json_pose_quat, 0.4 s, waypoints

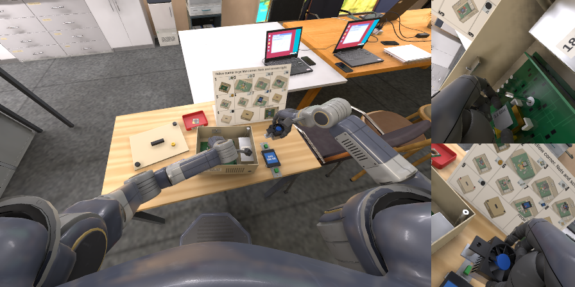R 487 -291 172, 0 0 -100, 97 25 0, 33, tips 16 14 125, 16 79 125, 6 46 63, -10 43 56, -22 42 50. L 459 -17 38, 0 22 -97, -100 1 0, 20, tips 17 -22 107, 17 -70 107, 6 -45 64, -10 -42 57, -22 -41 52. Base. Head -2 57. Camera 103 -4 673, 54 -2 -84, -3 -100 0
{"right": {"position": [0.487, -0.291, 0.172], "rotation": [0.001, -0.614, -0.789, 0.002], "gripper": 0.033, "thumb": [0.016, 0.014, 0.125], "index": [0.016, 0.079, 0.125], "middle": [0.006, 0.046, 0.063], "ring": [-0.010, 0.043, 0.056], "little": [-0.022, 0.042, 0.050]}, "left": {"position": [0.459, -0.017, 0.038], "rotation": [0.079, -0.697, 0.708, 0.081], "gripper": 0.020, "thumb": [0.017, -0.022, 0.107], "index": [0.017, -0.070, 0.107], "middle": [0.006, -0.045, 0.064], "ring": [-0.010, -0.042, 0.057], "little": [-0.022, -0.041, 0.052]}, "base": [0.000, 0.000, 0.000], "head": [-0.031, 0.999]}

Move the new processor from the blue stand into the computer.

{"right": {"position": [0.487, -0.291, 0.173], "rotation": [0.002, -0.615, -0.789, 0.001], "gripper": 0.018, "thumb": [0.018, 0.044, 0.118], "index": [0.018, 0.049, 0.118], "middle": [0.006, 0.046, 0.062], "little": [-0.021, 0.040, 0.052]}, "left": {"position": [0.459, -0.018, 0.033], "rotation": [0.082, -0.693, 0.712, 0.078], "gripper": 0.005, "thumb": [0.017, -0.024, 0.105], "index": [0.017, -0.066, 0.106], "ring": [-0.010, -0.041, 0.058], "little": [-0.021, -0.040, 0.053]}, "head": [-0.032, 0.999]}
